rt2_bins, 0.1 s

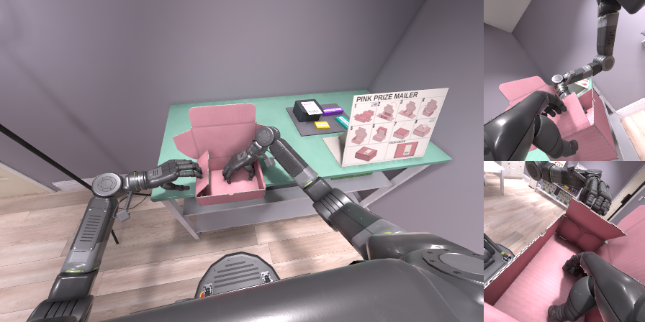R 430 -66 817, -14 2 -99, 3 100 2, 72, tips 17 2 124, 21 89 126, 5 88 124, -12 91 121, -28 92 108. L 392 103 908, 13 -65 -75, -14 74 -66, 60, tips 15 -9 124, 20 -83 125, 4 -86 125, -12 -87 122, -28 -89 109. Base. Head -10 50. Camera 79 -11 1390, 61 -11 -78, -17 -98 1

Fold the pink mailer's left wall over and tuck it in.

0 128 128 128 128 128 128 71 128 128 128 128 128 128 128 128 128 128 128 128 128 128 128 128 124 123 136 129 118 84 128 128 128 128 127 128 128 128 128 128 128 128 128 129 128 128 128 128 128 128
